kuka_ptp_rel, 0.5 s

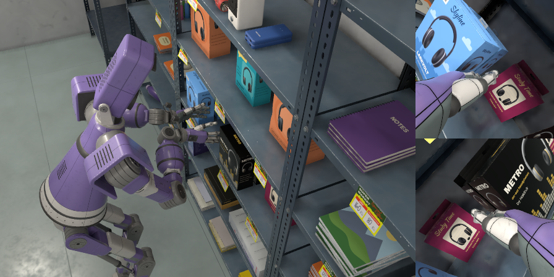R joints 56 -2 -73 92 -39 -78 164, 516 171 125, 72 66 -23, 62 -76 -20, 33, tips 68 88 87, 32 131 108, 6 140 114, -21 132 110. L joints 17 44 -17 123 -11 -37 144, 514 206 127, 71 -67 -23, -63 -74 21, 33, tips 69 -88 86, 32 -131 109, 5 -141 115, -21 -132 109. Torso joints 434. Base. Camera -29 -1147 1467, 27 65 -71, 92 -39 0

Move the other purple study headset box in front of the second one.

R: PTP_REL {A1 18.14, A2 -3.26, A3 -3.18, A4 -23.18, A5 16.41, A6 11.48, A7 8.41}
R: GRIP(33.5)
L: PTP_REL {A1 24.86, A2 -4.69, A3 -11.60, A4 -20.20, A5 10.98, A6 0.29, A7 -7.20}
L: GRIP(33.0)
